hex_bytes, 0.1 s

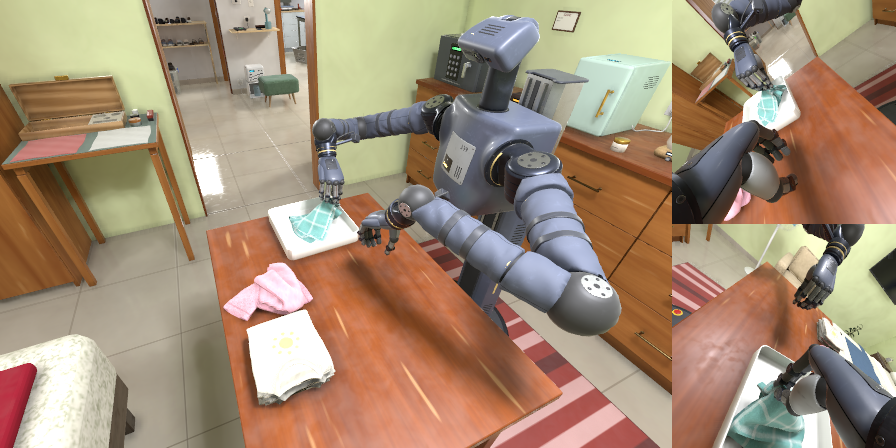R -4 572 897, -4 100 -4, 27 -3 -96, 0, tips 16 40 124, 22 52 126, 6 49 126, -13 47 122, -28 48 109. L 120 556 650, 0 100 0, 52 0 -85, 28, tips 15 -25 124, 21 -68 125, 4 -68 125, -12 -69 121, -28 -70 109. Base. Camera 679, 0 60 80, 100 0 0

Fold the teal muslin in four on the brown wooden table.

7FD7EC7EB800800800FFF800800800800800800800800800800800800800800800800800800800800800B49800800800800800800800800800800800800800800800800800800
